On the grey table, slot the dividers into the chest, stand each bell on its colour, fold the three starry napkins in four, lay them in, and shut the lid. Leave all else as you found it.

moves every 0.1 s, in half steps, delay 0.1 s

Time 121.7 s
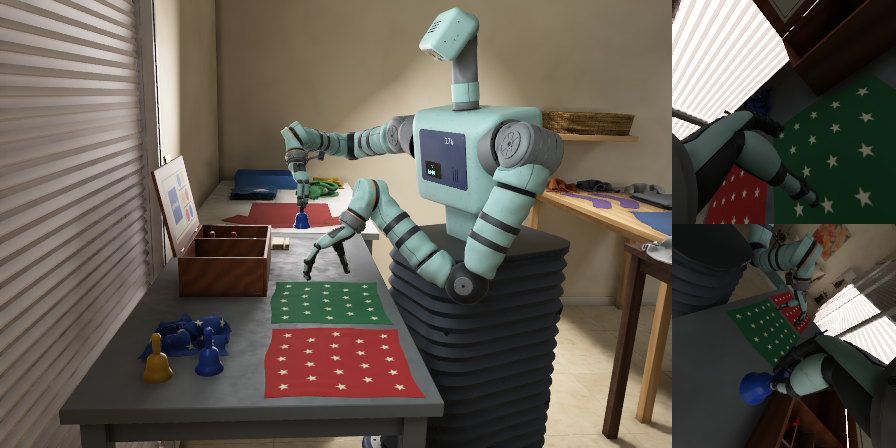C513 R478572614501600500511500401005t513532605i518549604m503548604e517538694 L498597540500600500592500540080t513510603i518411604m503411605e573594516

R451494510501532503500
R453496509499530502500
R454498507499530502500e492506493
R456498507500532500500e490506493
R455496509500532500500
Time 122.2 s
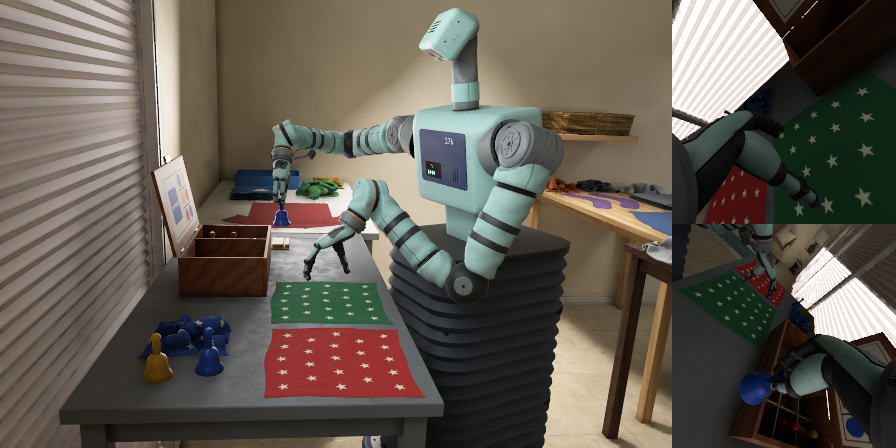C513 R463572617500600500481500402005t513532605i518549604m503548604e515537693 L498597540500600500592500540080t513510603i518411604m503411605e573593516

R453496509501532503500
R456496507501530503500
R465498506499528502500
R472498504499524502500
R480502502502516501500
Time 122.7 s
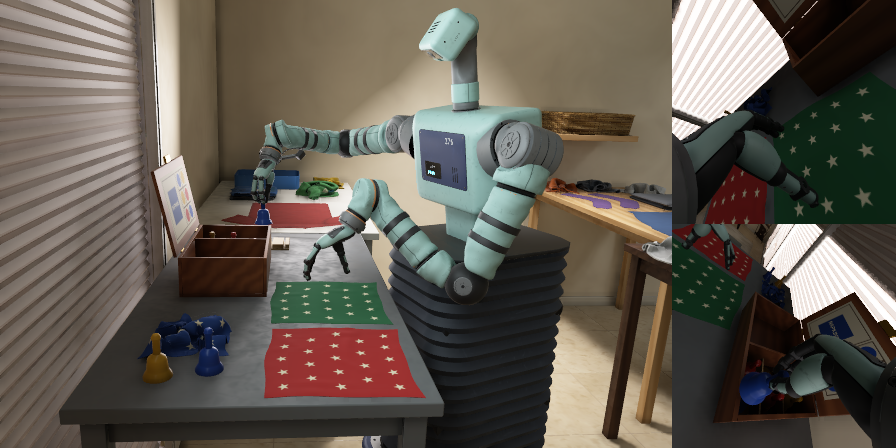C513 R450572620500600500451500413005t513532605i518549604m503548604e511536691 L498597540500600500592500540080t513510603i518411604m503411605e573594517

R488504498500510500500
R497502497499506502500
hold
hold
hold
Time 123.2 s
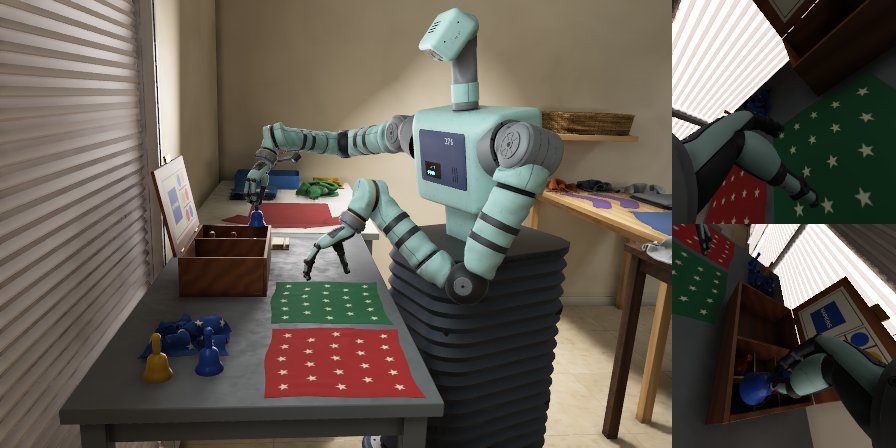C513 R447573620500600500444500417005t513532605i518549604m503548604e511537690 L498598540500600500591500540080t513510603i518411604m503411605e573594517

hold
R502504501
R501514503
R501526503
R501534503
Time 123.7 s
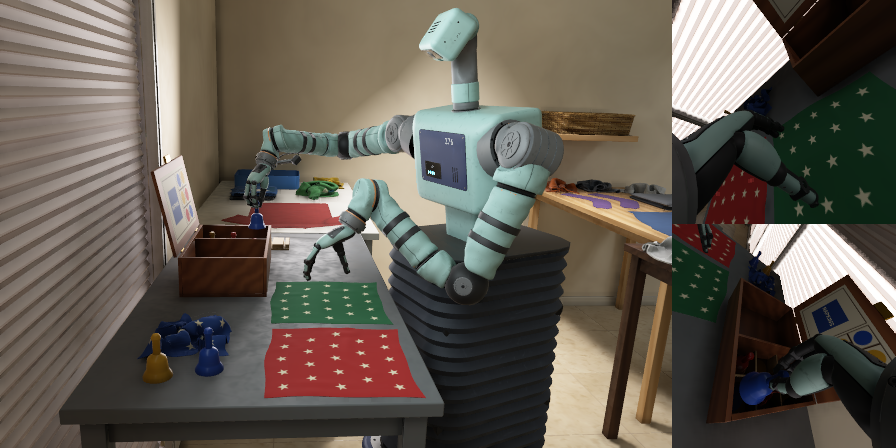C513 R447576620500600500445500417005t513532605i518549604m503548604e511538690 L498597540500600500592500540080t513510603i518411604m503411605e573594517

R504536501
R504538499
R503538499
R503538499
R503538499e505534489
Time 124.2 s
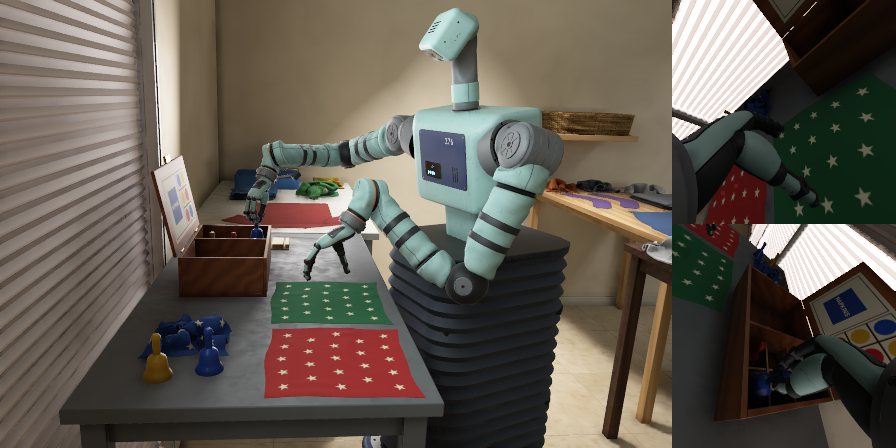C513 R447589621500600500445500417005t513532605i518549604m503548604e513547689 L498597540500600500592500540080t513510603i518411604m503411605e573594517

R503536499e505532489
R503526499e504522493
R503514499e502514494
R504504499
hold
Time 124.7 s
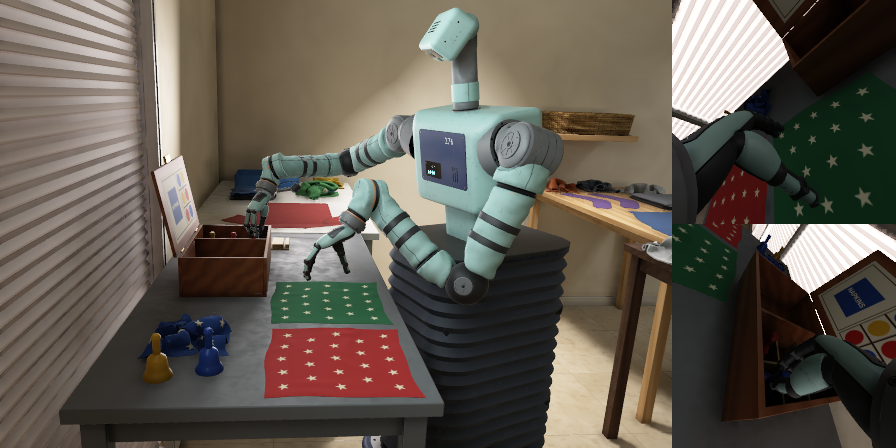C513 R447596620500600500445500417005t513532605i518549604m503548604e514552687 L498597540500600500592500540080t513510603i518411604m503411605e573594516

R503496499
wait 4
R502494501
hold
hold
hold
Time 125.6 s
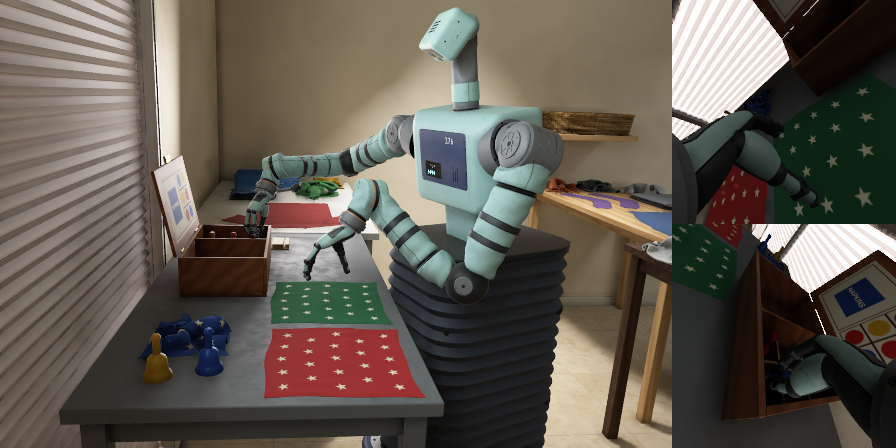C513 R447596621500600500445500417005t513532605i518549604m503548604e514552688 L498597540500600500592500540080t513510603i518411604m503411605e573593516

R503498499
R503500499
R503504499
R504506499
R504504499
R503502499
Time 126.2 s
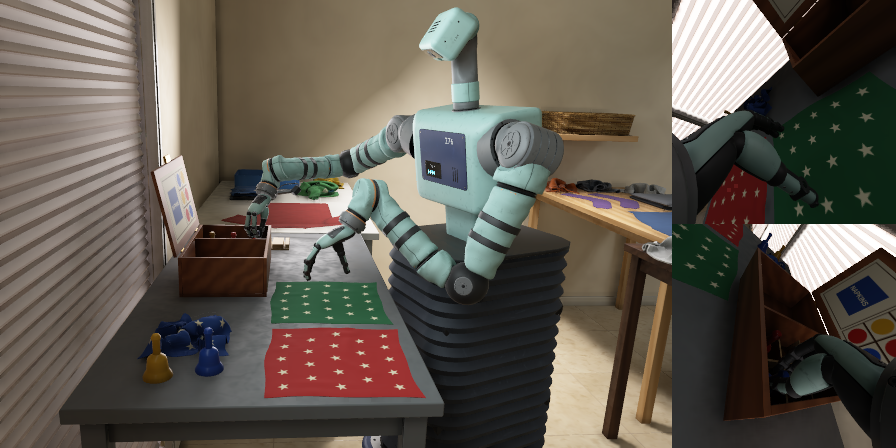C513 R447598621500600500445500417005t513532605i518549604m503548604e515553687 L498597540500600500592500540080t513510603i518411604m503411605e573593516

R503502499
R503500499
R503498499
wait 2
R501498498t499503499i500497499m500498499
Rt500499500i500499500m500499500
Ri500501500m500501500
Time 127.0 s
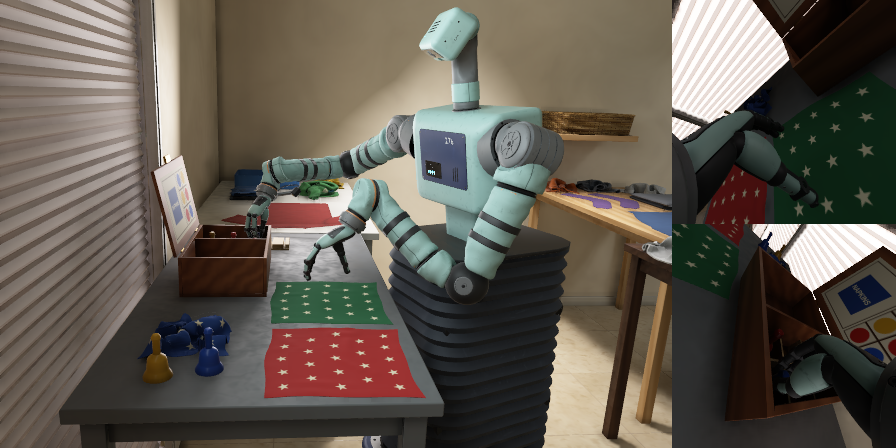C513 R447599620500600500445500417007t513529605i519549605m503549604e515553687 L498597540500600500592500540080t513510603i518411604m503411605e573593516

Rt500499500i500502500m500502500
Rt500499500i500503500m500503500
R503496499t500498500i500503500m500503500
Rt500490499i500508501m500508501
Rt500492499
Ri499504500m500504501
Rt500498500i499500500
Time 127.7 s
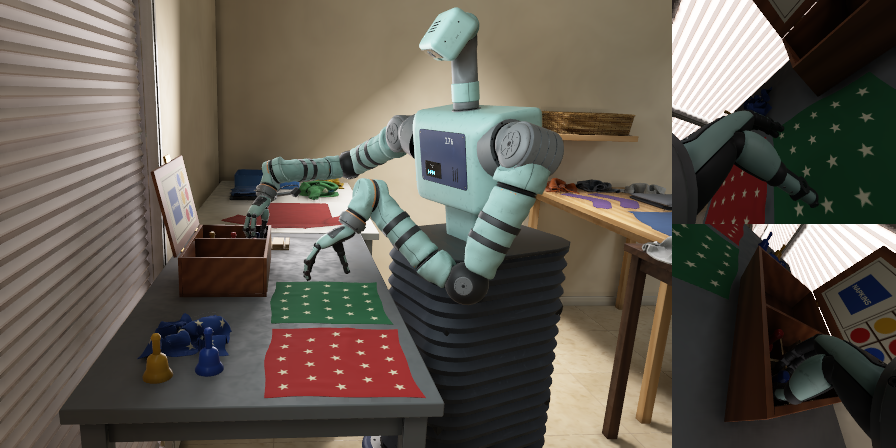C513 R447599620500600500445500417023t513522605i519558605m503557604e515554687 L498597540500600500592500540080t513510603i518411604m503411605e573593516

R503494499m501500501 L501496498t500498501i500502501m500503500
R503488499 L497486489t500492501i500508501m500508500
R503478499 L493472477t500489501i500511501m500512500e481494492
R503466499t500501500 L484458464t500487500i500512500m500512500e468488482
R503458499 L477450451t500489500i500511500m500512500e463484484
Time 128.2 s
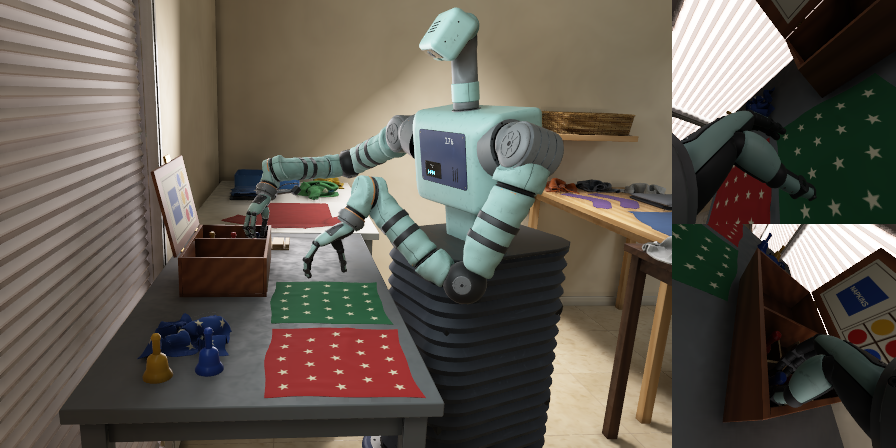C513 R447597620500600500445500417025t513520605i518557605m504557606e514552687 L497595537500600500592500540072t513503605i518419606m504418605e571593516

R505454497 L473454439t500488500i500511500m500512500e466482481
R508452496 L469462432500504500500t500486500i500511500m500512500e468480463
R508452494 L468474427499512502500t500488500i500511500m500512500e472470414
R509454490500502500500 L465484424499518502500t500495500i500503500m500501500e478456374
R513458485500504500500 L465490422500518500500t501483496i500511497m500506498e487454387
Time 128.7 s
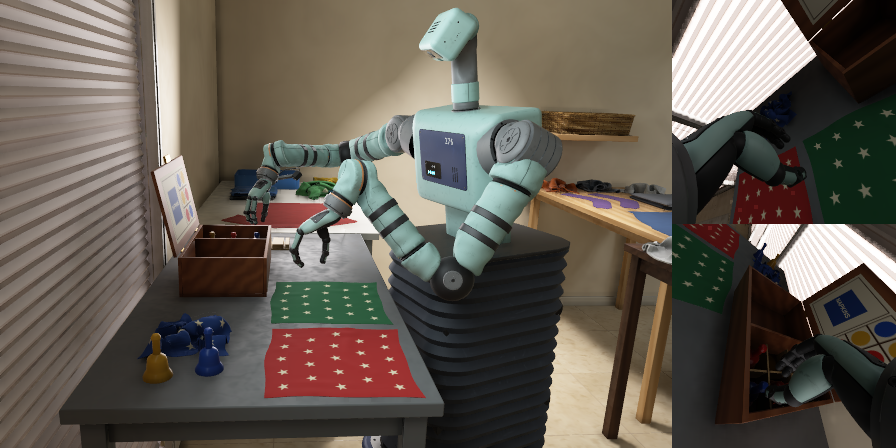C513 R448584619500600500444500417024t513521605i518557605m504557606e512543690 L487584518500600500594500534032t513483605i518438606m504438605e561584497

R515464479500508500500 L465490422500516500500t500498500i500503500m500503500
R518470476500512500500 L465490424501516503500t500492498i500507499m500505499
R518474474500514500500 L465490424501516503500t501483494i499514496m500508498
R520474469498514499500 L465490422499514502500t500504501i500498501m500500501
R521474467498514499500 L465490424499514502500m500498501
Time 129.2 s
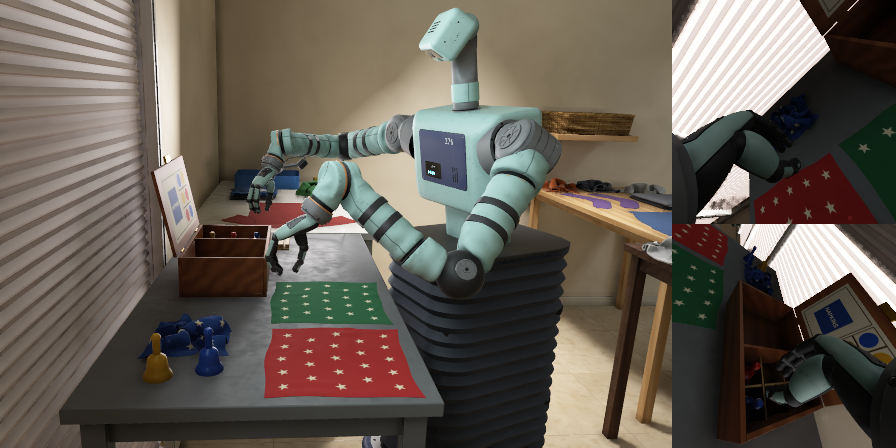C513 R452576613500600500436500423024t513521605i518557605m504557606e510538690 L476582497500600500598500519007t513467601i517451603m504445604e560574480

R520476469500514500500 L469492432499514502500i501491502
R517480472500512500500 L474492442499512502500
R512484481500508500500 L482492457499508502500
R510488488500506500500 L489494474500504500500
L497496489500502500500
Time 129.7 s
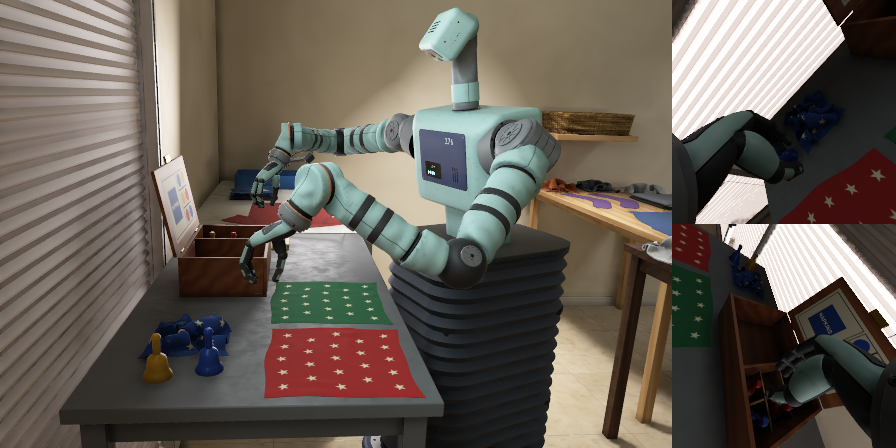C513 R455571606500600500428500430024t513521605i518557605m504557606e506535688 L469581482500600500600500509025t513480604i518442605m504442605e558569474

hold
hold
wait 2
L503496499
L504494499
hold
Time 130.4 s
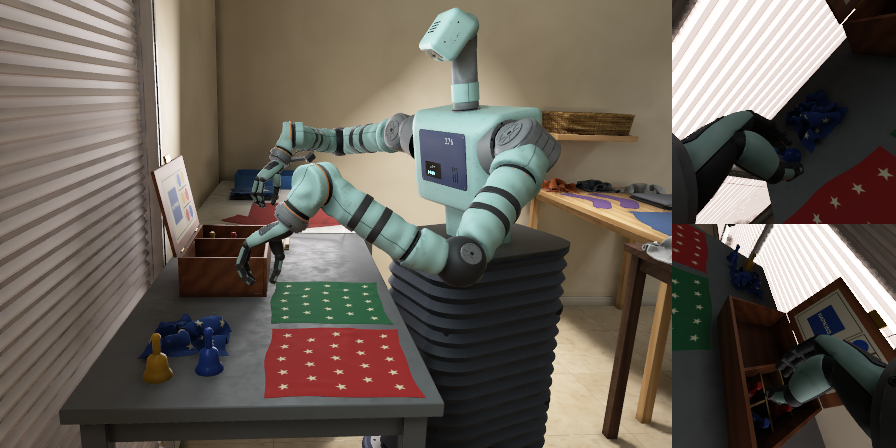C513 R456571605500600500428500431024t513521605i518557605m504557606e506535687 L468581480500600500600500508026t513480605i518442605m504442605e557568474

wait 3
L505498497 B500500499
L506498495 B500500498
L506496494 B500500497
L509496492500498500500 B500499496
L512496489500496500500 B500499495
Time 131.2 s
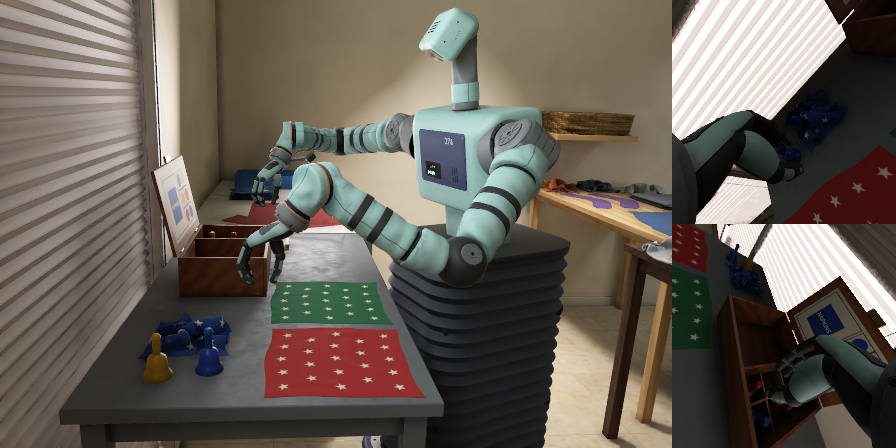C513 R456571606500600500427500432024t513521605i518557605m504557606e507535688 L468580480500600500600500507026t513480605i518442605m504442605e558568473

L512496489 B500499494
L512498487500498500500 B500499493
L515498484500496500500 B500499492
L517498480 B500499491
L517496478500496500500 B500499490
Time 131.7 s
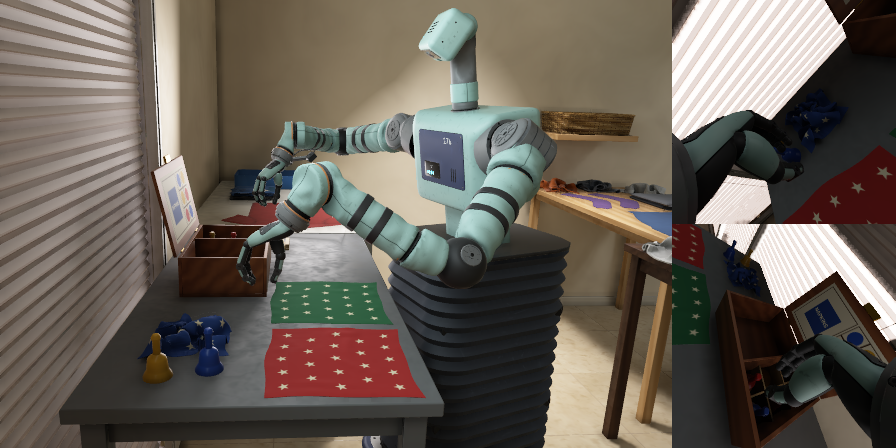C513 R457571611500600500425500434024t513521605i518557605m504557606e510535691 L469581480500600500600500508026t513480605i518442605m504442605e557569473

L519496479500494500500 B500499489
L521498479500494500500 B500499488
L522498475500496500500 B500498488
L523496474500496500500 B500498487
L525498472500494500500 B500498485
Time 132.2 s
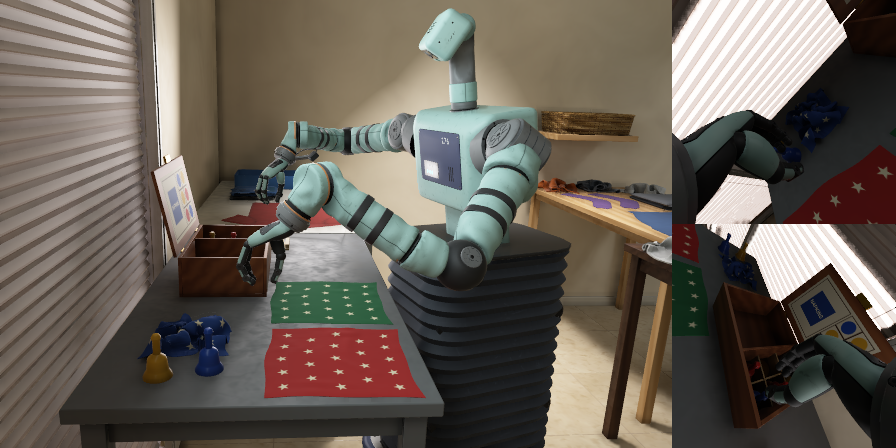C513 R458571616500600500423500437024t513521605i518557605m504557606e514535695 L469580480500600500600500508026t513480605i518442605m504442605e557569472

L526498470500494500500 B500498484
L527498468500494500500 B500498484
L529496467500492500500 B500498484
L529496467500492500500 B500498483
L530496465500492500500 B500498482
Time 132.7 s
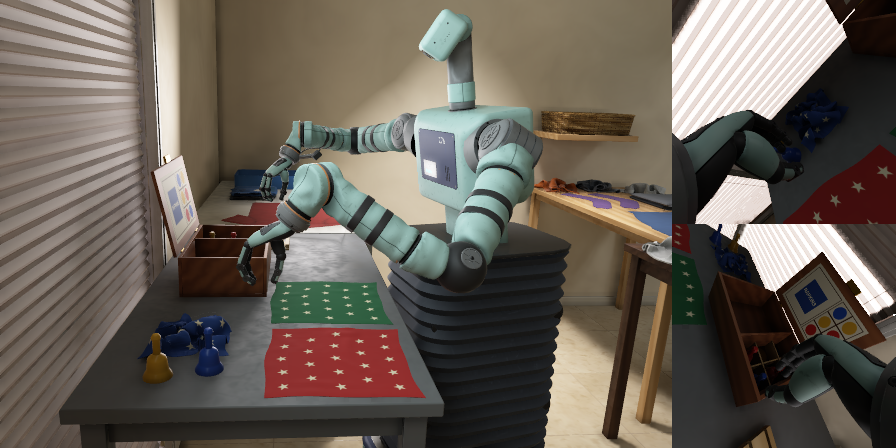C513 R460571626500600500419500442024t513521605i518557605m504557606e522535701 L469580480500600500600500508026t513480605i518442605m504442605e557570471

L532498464500492500500e526506489 B500498481
L533498462500492500500 B500498480
L533498462500492500500 B500497480
L535498461500492500500 B500497480
L535496461500492500500 B500497479
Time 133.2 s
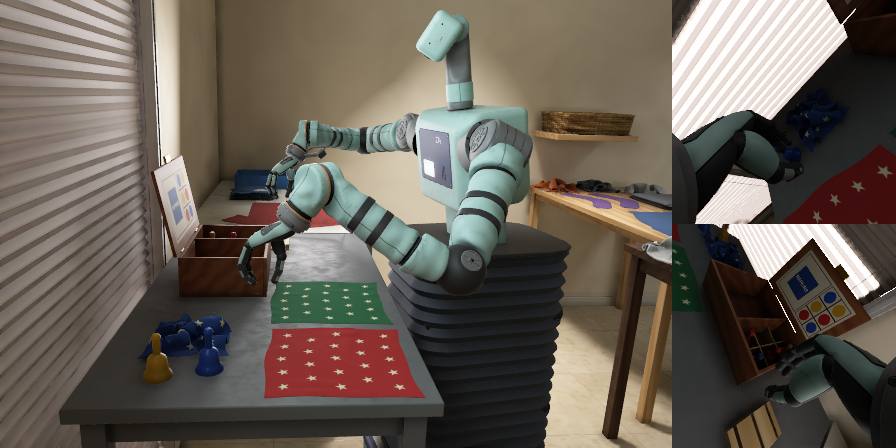C513 R463571636500600500415500448024t513521605i518557605m504557606e529535706 L469581480500600500600500508026t513480605i518442605m504442605e557571470

L536496459500492500500 B500498478
R503496499 L536498457500490500500 B500498478
L537498455500490500500 B501497478
L539498456500490500500 B501497477
L538498457501490498500e535502490 B500497476
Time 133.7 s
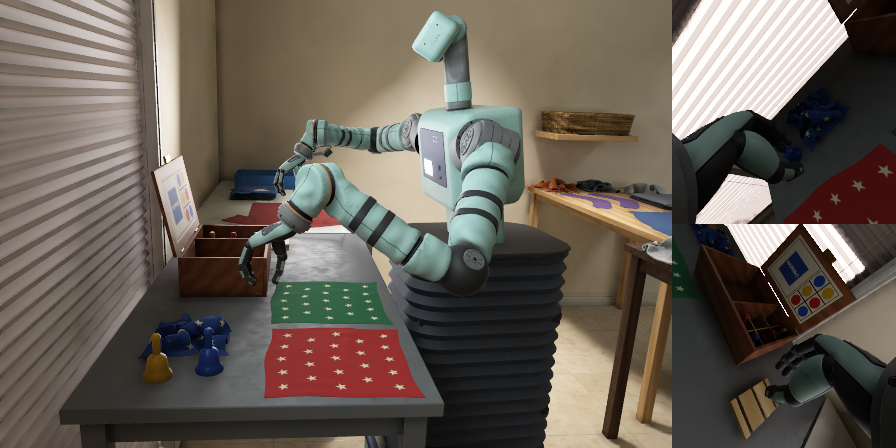C513 R468571648500600500411500455024t513521605i518557605m504557606e539535712 L469580479499600500600501509026t513480605i518442605m504442605e557570469

L539498456499490497500 B500497476
L541496456498490499500 B500497476
L539496456500490500500 B500497476
L540498454500490500500 B500497476
L540500454500492500500 B500497476
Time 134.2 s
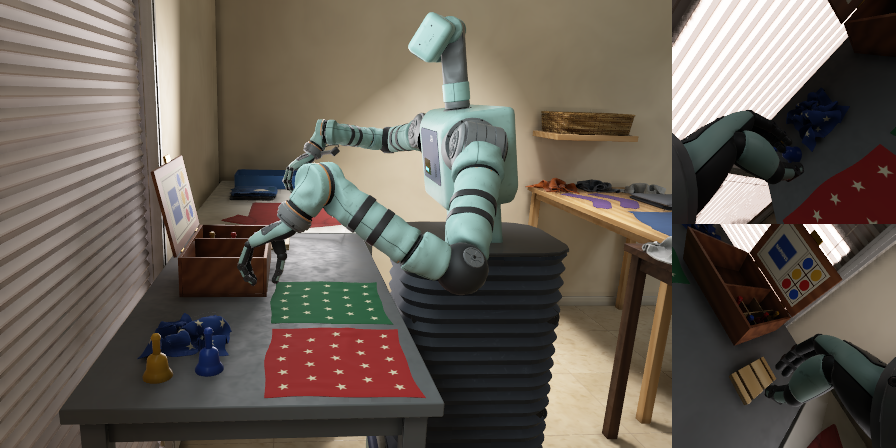C513 R474571662500600500407500464024t513521605i518557605m504557606e553535719 L469580480500600500600500509026t513480605i518442605m504442605e557570470

L540498454500490500500 B500497476
L541496454498490499500 B500497476
L541498454498490499500 B500497475
L540498454500490500500e537502495 B500497475
L540496454500490500500e535502496 B500497476
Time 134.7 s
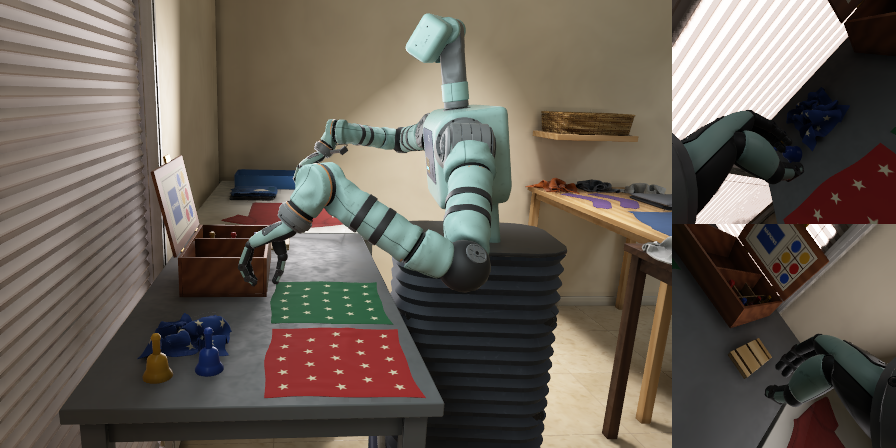C513 R482571674500600500404500474024t513521605i518557605m504557606e566535724 L469581479499600500600501509026t513480605i518442605m504442605e558569471

L540498454500490500500 B500497476
L539498456500490500500 B500497476
L539498456499490497500 B500497476
L539496456499490497500 B500497476
L539496456500490500500 B500497477
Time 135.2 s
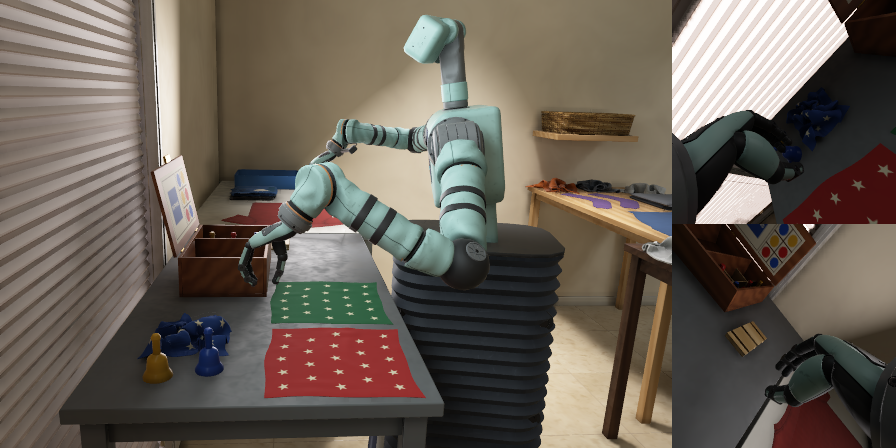C513 R491571686500600500402500483024t513521605i518557605m504557606e579535727 L469581479500600500600500509026t513480605i518442605m504442605e558568473

L538498457500492500500 B500497477
L538498457500492500500 B500497477
L536498459498490499500e533504502 B500497478
L536498459498490499500e530504503 B500497478
L535496461500492500500e531502501 B500498479
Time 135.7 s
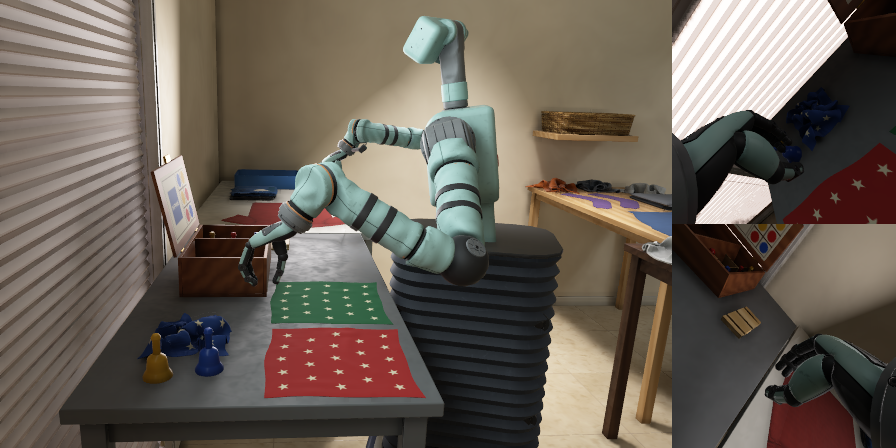C513 R500571696500600500400500491024t513521605i518557605m504557606e591535729 L470581479500600500600500509026t513480605i518442605m504442605e559569478

L535498461500492500500 B500498480
L533498460500492500500 B500497480
L533498462500492500500 B500497480
L532498466498492499500 B500498481
L529496467498492499500 B500498482
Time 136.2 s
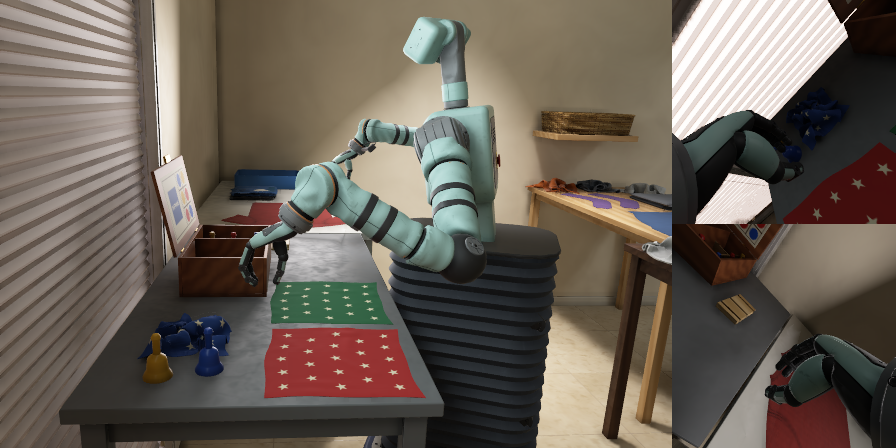C513 R508571703500600500400500499024t513521605i518557605m504557606e600535730 L470581479499600501600500508026t513480605i518442605m504442605e559569480

L528496465500492500500 B500498482
L529498467500492500500e522502505 B500498483
L528498471500494500500e520504504 B500498484
L526498470500494500500e518500502 B500498485
L523498472500494500500e518500502 B500498485
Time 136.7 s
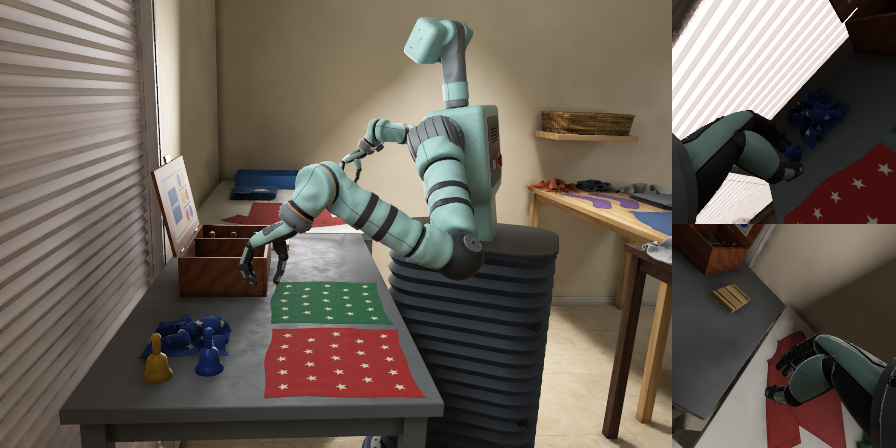C513 R516571709500600500400500505024t513521605i518557605m504557606e610535730 L470580479500600500600500509026t513480605i518442605m504442605e559569484

L523496474498494499500e516498501 B500498486
L522498475498494499500 B500499487
L520498477500496500500 B500499488
L518498476500496500500 B500498489
L519498481500496500500 B500498490
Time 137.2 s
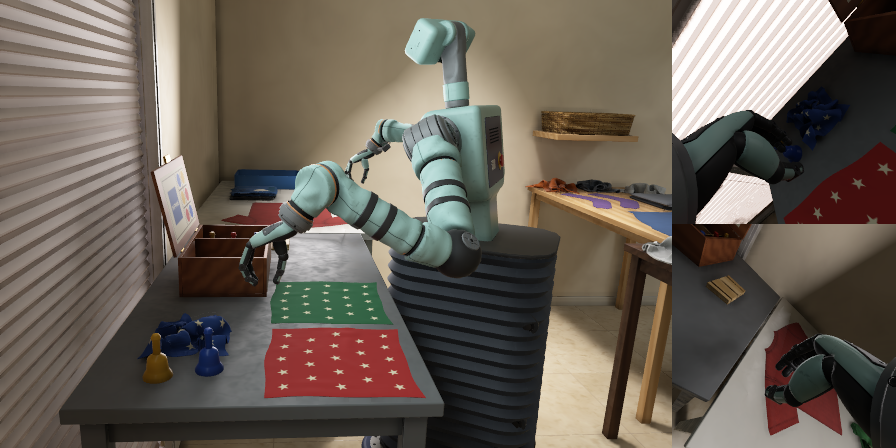C513 R523571714500600500401500511024t513521605i518557605m504557606e618535729 L470580479500600500600500509026t513480605i518442605m504442605e558568487

L517496484500496500500 B500499491
L515496486500496500500 B500499492
L511498485 B500499493
L510498486500498500500 B500500493
L509498490 B500500494
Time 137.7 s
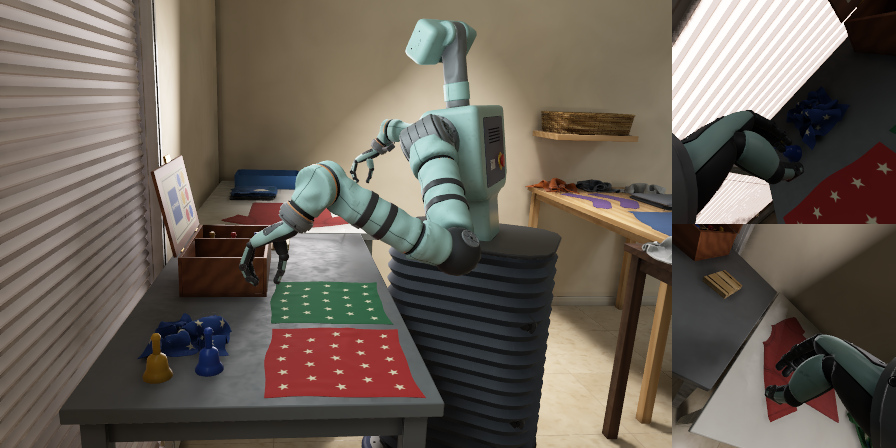C513 R527571717500600500401500514024t513521605i518557605m504557606e622535729 L470580479500600500600500509026t513480605i518442605m504442605e558568488

L509498492500498500500 B500499496
L508498494 B500499497
L506496495500498500500
B500500499
hold
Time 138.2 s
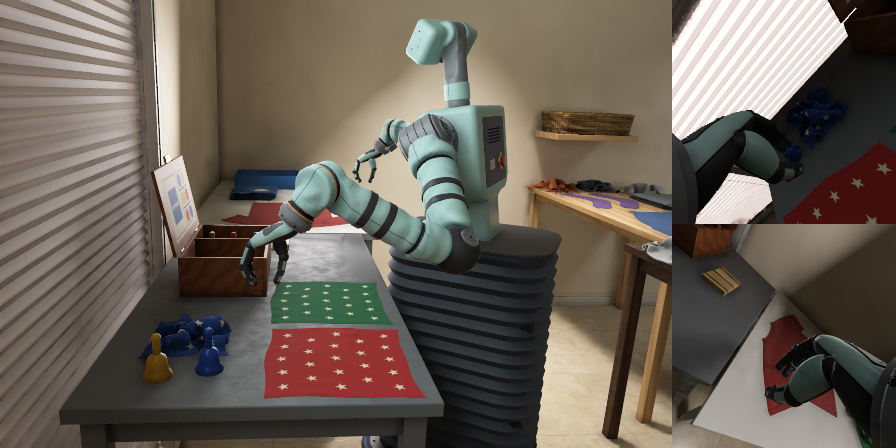C513 R529571718500600500401500516024t513521605i518557605m504557606e624535728 L470580479500600500600500509026t513480605i518442605m504442605e558567489

L503498499
hold
hold
hold
L488500490500504500500
L473504479500508500500
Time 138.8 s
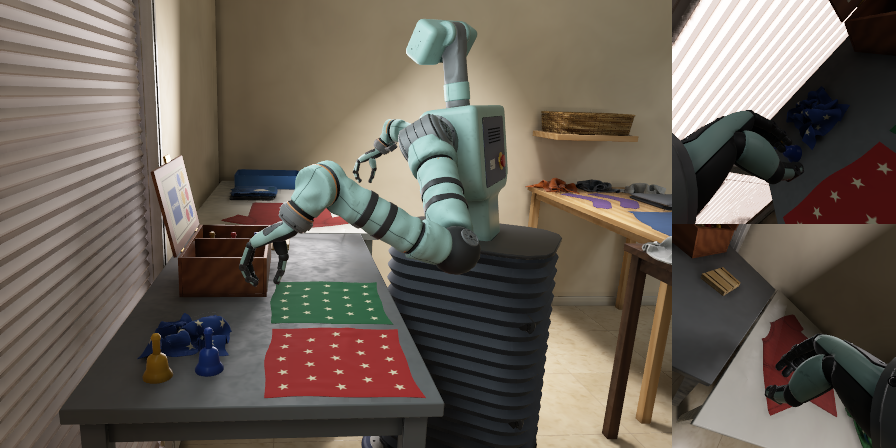C513 R529571718500600500401500516024t513521605i518557605m504557606e624535728 L470581479500600500600500509026t513480605i518442605m504442605e557567489

L456508465500512500500
L442510457500516500500
L437512453499518502500e425492498
L437516453499518502500e424492503
L447526463497512501500e435496507
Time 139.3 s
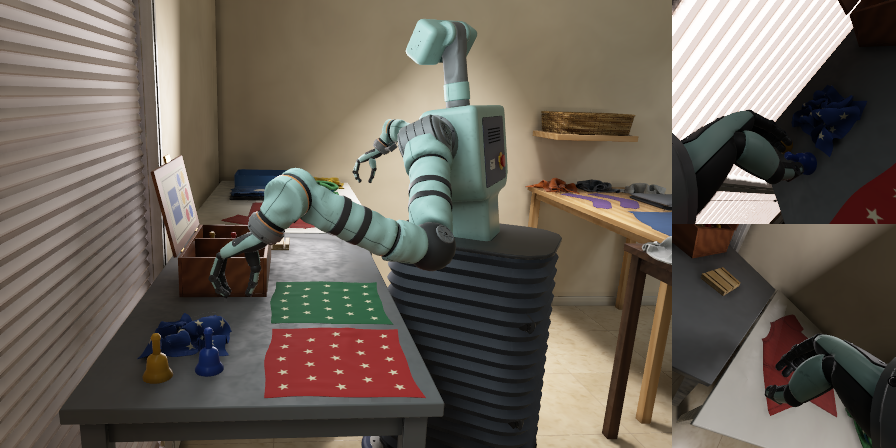C513 R529571718500600500401500516024t513521605i518557605m504557606e624535728 L455584468500600501600500494026t513480605i518442605m504442605e540565488

L463534472497506501500
L478532483
L490522493
L497510497
hold
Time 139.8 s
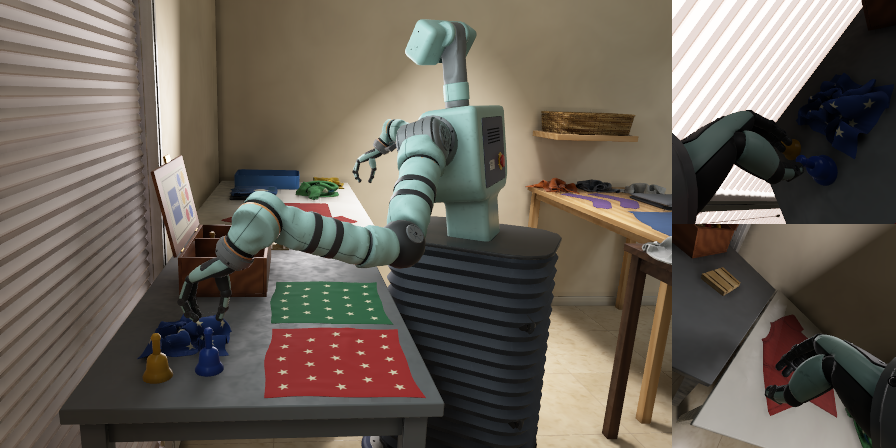C513 R529571718500600500401500516024t513521605i518557605m504557606e624535728 L447593463500600500599500490026t513480605i518442605m504442605e532565490

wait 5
L502496501
hold
hold
L502502501
L502508501
L502516501
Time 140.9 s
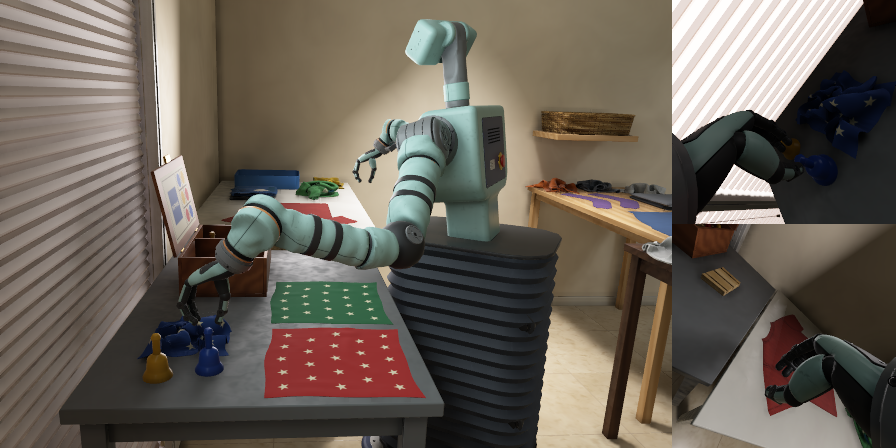C513 R529571718500600500401500516024t513521605i518557605m504557606e624535728 L447593463500600500600500490026t513480605i518442605m504442605e532566490

L504522499
L504522499
L502518501
L502512501
L503508499
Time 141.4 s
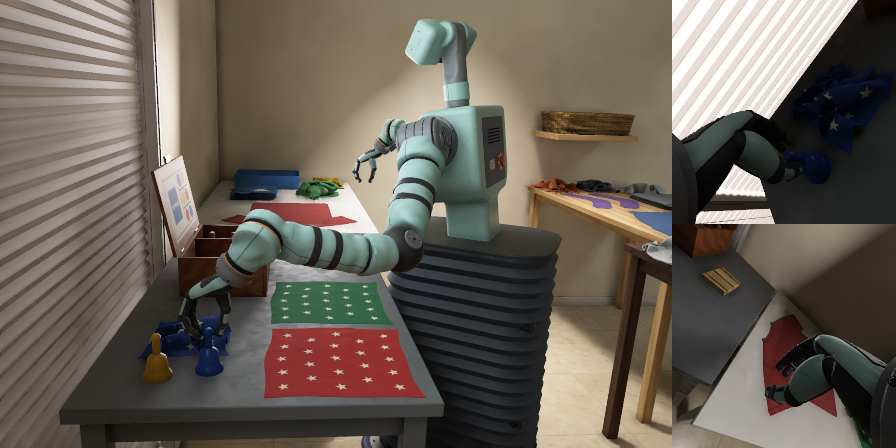C513 R529571718500600500401500516024t513521605i518557605m504557606e624535728 L447599463500600500599500490026t513480605i518442605m504442605e533568492

hold
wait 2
Lt500495501i501503501m499504501
Li501505500m500506499
Lt500493500i500506499m500506498
Lt501491499i499507498m500507497
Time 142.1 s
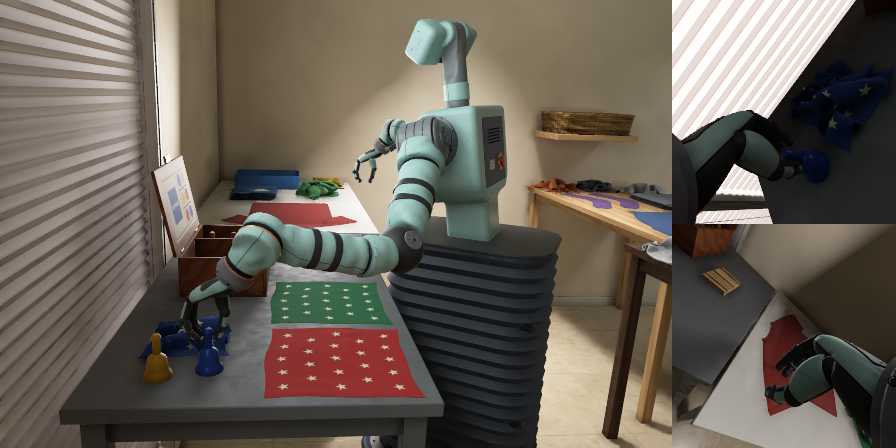C513 R529571718500600500401500516024t513521605i518557605m504557606e624535728 L447600462500600500599500490018t513476605i519445605m503446605e532568492

Lt501491499i499506499m500506498
Lt501491499i500505499m500505499
Lt501490498i500505499m501505499
Lt500489497i500506498m501505498
Lt500489497
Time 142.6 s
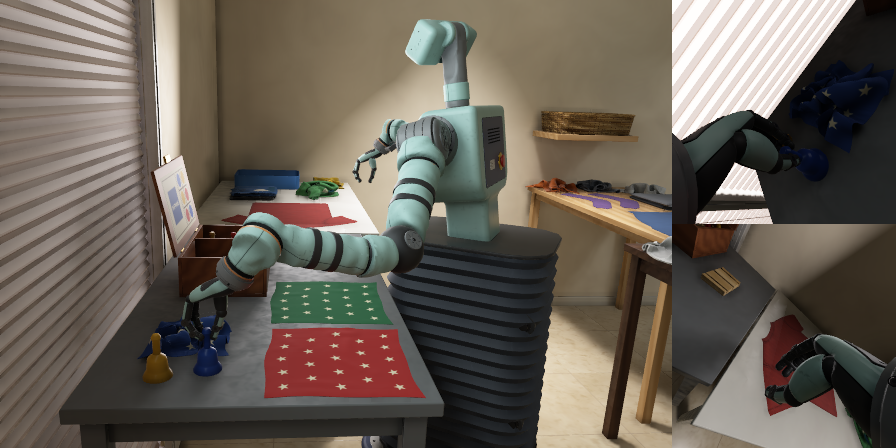C513 R529571718500600500401500516024t513521605i518557605m504557606e624535728 L447600462500600500599500490005t514469605i518450604m504451603e532568492

Lt499488496
Lt498488496
Lt498487495
L502494501
L502480501
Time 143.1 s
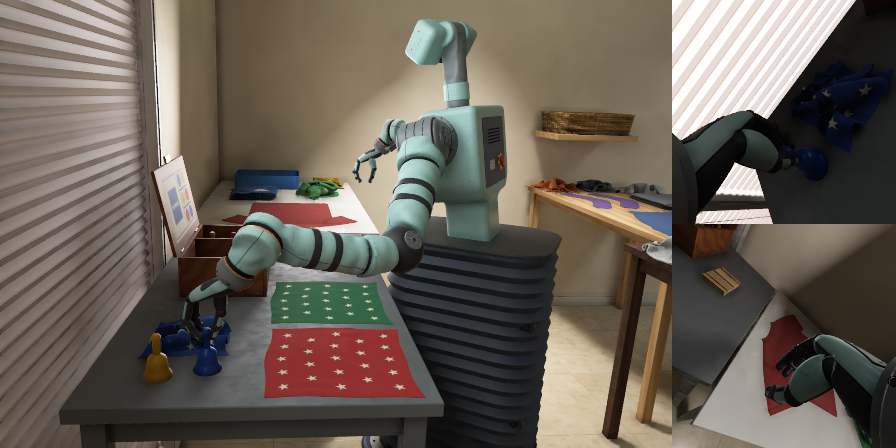C513 R529571718500600500401500516024t513521605i518557605m504557606e624535728 L447600462500600500600500490005t513468605i519451604m504451603e533568492

L501462503
L501444511502502501500
L501434525502506501500e499482489
L498436546500512500500
L498440562500518500500
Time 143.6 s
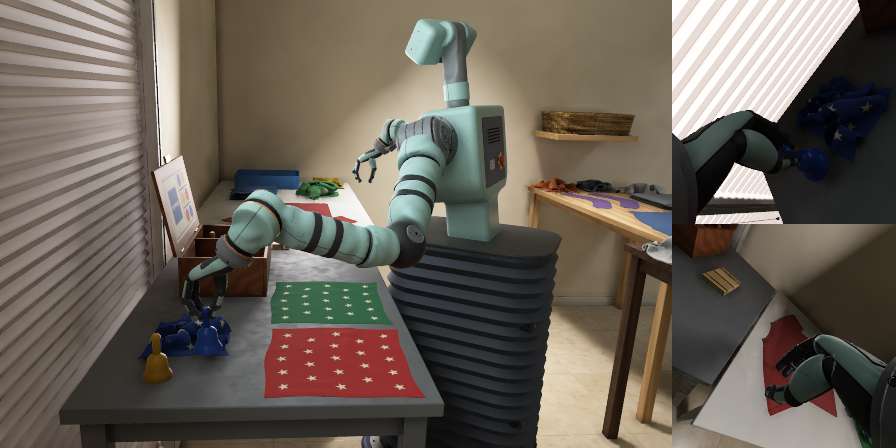C513 R529571718500600500401500516024t513521605i518557605m504557606e624535728 L447590465500600500599500488004t513468605i519451604m504450604e533565489

L497446570500520500500
L494448574502518501500
L493452575502516501500
L492460579503514499500
L490468581502516501500e479492502
